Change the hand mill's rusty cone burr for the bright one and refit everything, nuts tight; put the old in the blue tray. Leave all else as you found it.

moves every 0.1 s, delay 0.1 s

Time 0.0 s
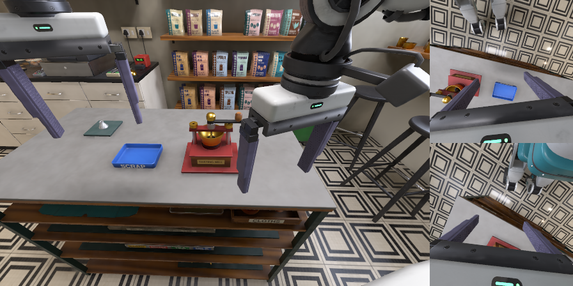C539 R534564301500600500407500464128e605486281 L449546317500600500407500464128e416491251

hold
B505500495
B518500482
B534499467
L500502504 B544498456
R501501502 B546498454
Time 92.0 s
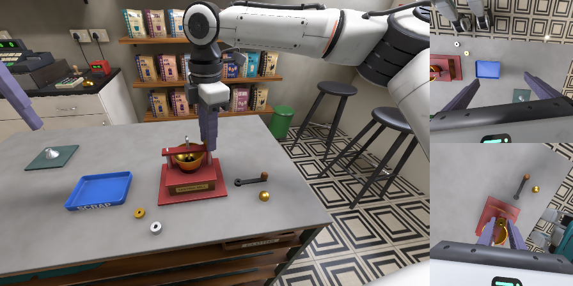C539 R500573337500600500532500405035e572511316 L402546311500600500407500464128e397498238

R500501500500558500500
R500499500500558500500e499490496
R500500500500558500500
R500500500500558500500e499490495
R500500500500557500500
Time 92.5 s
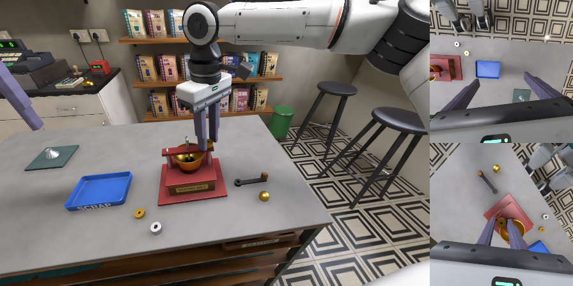C539 R500573337500600500429500429035e571506314 L402546311500600500407500464128e397498238

R500499500500557500500e498489494
R500500500500558500500
R500500500500558501500e498488494
R500500500500558501500
R500500500500558500500
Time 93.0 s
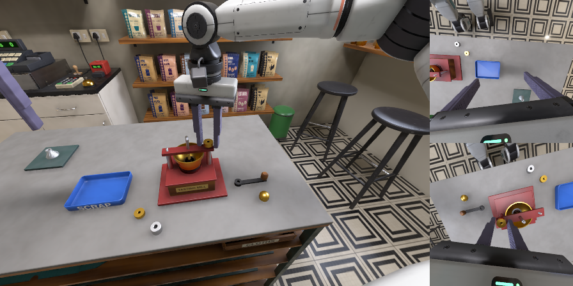C539 R500573337500600500402500521035e570500311 L402546311500600500407500464128e397498238

R500500500500553500465e495489493
R500500500500533500500
hold
R500500500
R500500500500500500500
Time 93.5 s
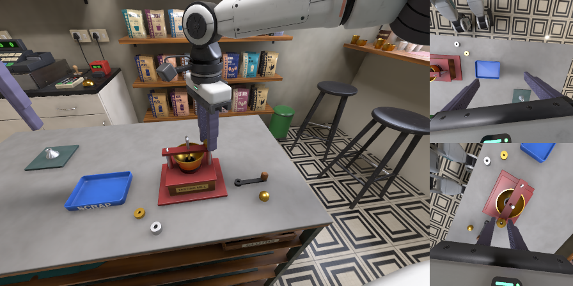C539 R500573337500600500451500587035e568496308 L401546311500600500407500464128e397498238

hold
hold
hold
R500499500500475500500
R500499500500451500500e504510506
R500499500500443500500
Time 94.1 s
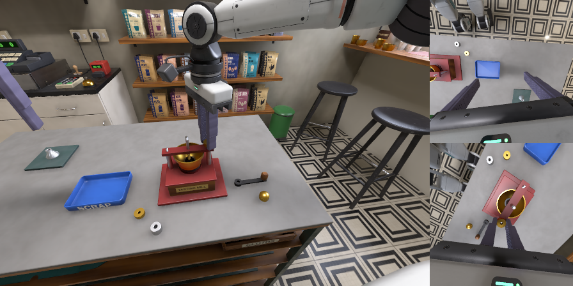C539 R500573337500600500438500578025e569497309 L402546311500600500407500464128e397498238

R500499500500442500500e503510506
R500499500500442500500
R500499500500443500500
R500499500500443500500e502510505
R500499500500442500500
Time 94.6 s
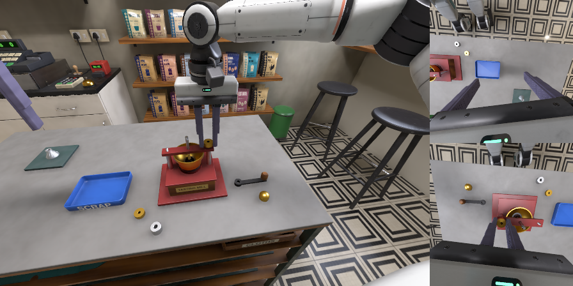C539 R500573337500600500402500481025e571504312 L402546311500600500407500464128e397498238

R500499500500442500500e501508504
R500499500500442500500
R500499500500442500500
R500499500500442500500e500507503
R500499500500442500500
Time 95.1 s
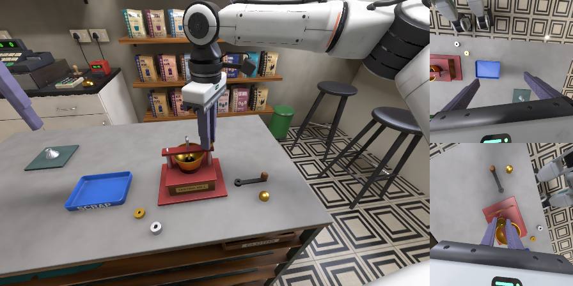C539 R500573337500600500474500404025e572509315 L402546311500600500407500464128e397498238

R500498500500442500500
R500498500500443500500e500507503
R500498500500443500500
R500498500500442500500e499505502
R500498500500442500500
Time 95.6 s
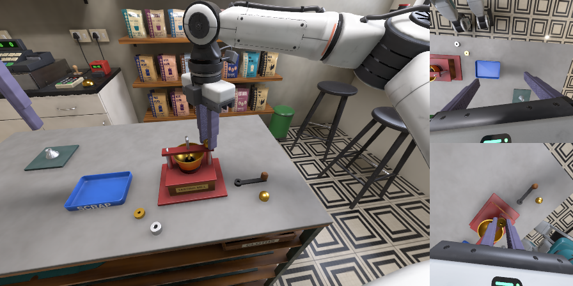C539 R500573337500600500574500433025e572514317 L402546311500600500407500464128e397498238

R500498500500442500500
R500497500500442500500e499505502
R500498500500442500500
R500498499500446500500e499503501
R500499499500467500500
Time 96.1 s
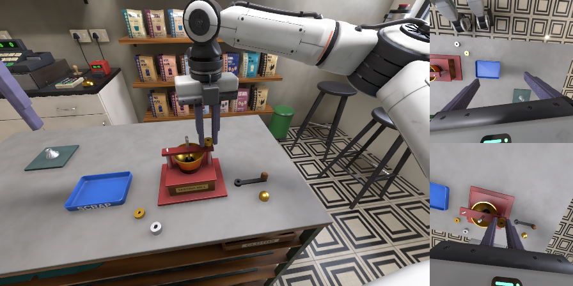C539 R500572338500600500593500537025e572517318 L402546311500600500407500464128e397498238

R500499500500489500500
hold
R500500500
R500499500
R501493499
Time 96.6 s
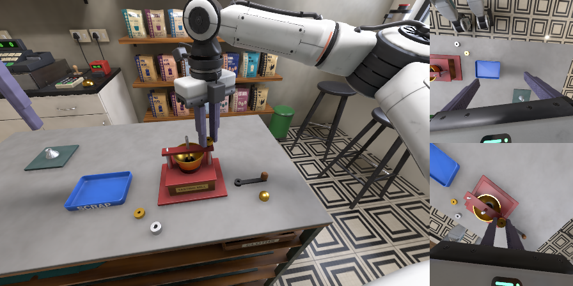C539 R500571337500600500578500562025e571517318 L401546311500600500407500464128e397498238

R503487496
R512489488
R522495479
R531503470
R536511464e541506491
